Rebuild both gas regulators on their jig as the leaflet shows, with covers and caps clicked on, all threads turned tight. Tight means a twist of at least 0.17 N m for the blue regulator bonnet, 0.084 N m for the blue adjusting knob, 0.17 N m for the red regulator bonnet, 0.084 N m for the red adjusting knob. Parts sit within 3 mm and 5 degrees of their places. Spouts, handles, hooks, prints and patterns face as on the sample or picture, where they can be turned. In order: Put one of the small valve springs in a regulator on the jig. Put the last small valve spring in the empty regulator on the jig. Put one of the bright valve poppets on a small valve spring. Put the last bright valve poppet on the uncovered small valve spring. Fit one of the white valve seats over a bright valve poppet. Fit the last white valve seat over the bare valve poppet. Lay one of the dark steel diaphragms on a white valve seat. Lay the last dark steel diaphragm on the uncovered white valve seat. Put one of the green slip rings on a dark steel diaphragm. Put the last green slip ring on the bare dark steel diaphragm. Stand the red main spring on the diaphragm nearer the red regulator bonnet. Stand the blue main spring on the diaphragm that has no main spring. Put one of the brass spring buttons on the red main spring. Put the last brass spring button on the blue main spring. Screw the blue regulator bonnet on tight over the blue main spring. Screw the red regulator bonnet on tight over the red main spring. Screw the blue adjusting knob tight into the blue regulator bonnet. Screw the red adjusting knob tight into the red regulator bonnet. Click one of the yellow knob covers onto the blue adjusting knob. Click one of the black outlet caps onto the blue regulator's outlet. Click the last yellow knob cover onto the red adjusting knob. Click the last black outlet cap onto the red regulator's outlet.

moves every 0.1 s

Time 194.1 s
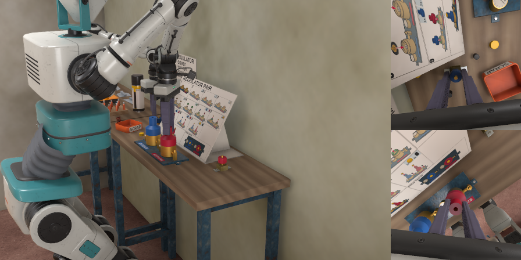C519 R478636642500600500469500405027e491521585 L463651723501600500412501452027e394567747

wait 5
R500500500500502500511
hold
hold
hold
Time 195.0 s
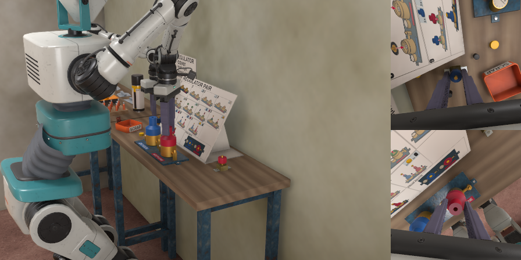C519 R478636642500600500468500405038e491521585 L463651723500600500412501452027e394567747

R500493500 L500494500
R500482500 L500483500
R504476497500494500500 L500469499500501500500
R512479493500482500500 L500457498500503501500
